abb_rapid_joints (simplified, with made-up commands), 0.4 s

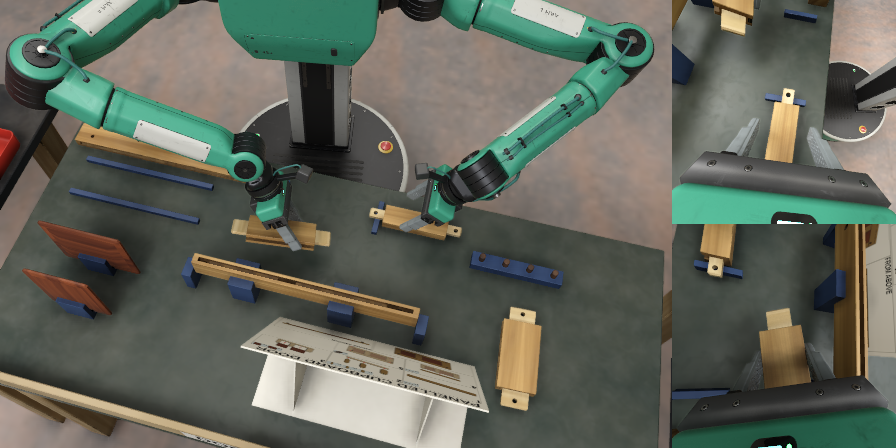R joints 105 23 -118 115 -110 40 5, 523 36 75, 27 43 -86, 94 8 33, 59. L joints 69 76 -82 123 107 -60 119, 438 265 59, -4 -56 -83, -99 13 -4, 71. Torso joints 506. Base. Camera 1111 188 1244, -47 -6 -88, -11 99 -1
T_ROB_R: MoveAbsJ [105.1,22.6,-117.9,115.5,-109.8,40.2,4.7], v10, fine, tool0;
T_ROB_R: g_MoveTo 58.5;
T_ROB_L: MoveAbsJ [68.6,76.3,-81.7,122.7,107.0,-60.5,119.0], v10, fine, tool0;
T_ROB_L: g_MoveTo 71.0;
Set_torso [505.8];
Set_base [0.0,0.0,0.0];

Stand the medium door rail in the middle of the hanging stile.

T_ROB_R: MoveAbsJ [110.3,19.1,-119.6,115.7,-114.9,45.3,-1.4], v100, fine, tool0;
T_ROB_R: g_MoveTo 48.5;
T_ROB_L: MoveAbsJ [68.6,76.4,-81.6,122.7,107.1,-60.5,119.1], v10, fine, tool0;
